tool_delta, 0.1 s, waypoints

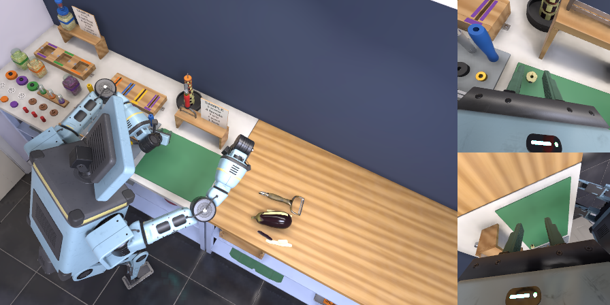R 52 1431 737, -37 93 4, -53 -18 -83, 44. L -242 1541 974, 25 64 72, 94 0 -33, 38. Base. Camera 1612, 5 87 49, 100 -5 0

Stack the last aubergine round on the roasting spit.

R499500499500500500500 L499500500501500500500 B500500500
